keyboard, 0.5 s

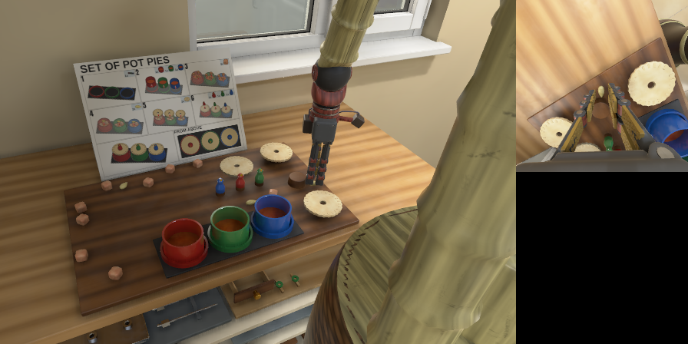R 181 599 815, 1 100 0, -6 0 -100, 27. Base. Camera 651, 3 59 80, 100 -6 0

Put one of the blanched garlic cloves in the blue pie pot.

> f16
